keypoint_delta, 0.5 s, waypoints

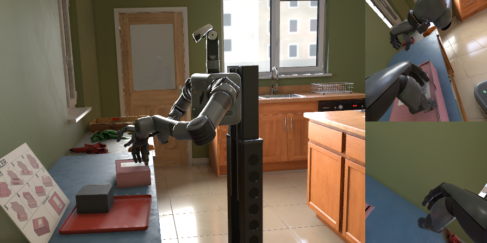R -342 408 1876, -65 76 5, -76 -65 4, 30, tips 17 23 124, 26 70 125, 6 70 124, -15 70 121. L -204 461 1671, 7 100 3, 45 -1 -89, 46, tips 16 -17 123, 26 -79 125, 6 -80 125, -15 -79 121. Base. Camera 1351, -1 16 99, 100 4 0

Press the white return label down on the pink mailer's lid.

R500500500t500500500i500500500m500499500r500500500 L478509512502500496498500504t501502500i500501500m500500500r500500500 B500500500
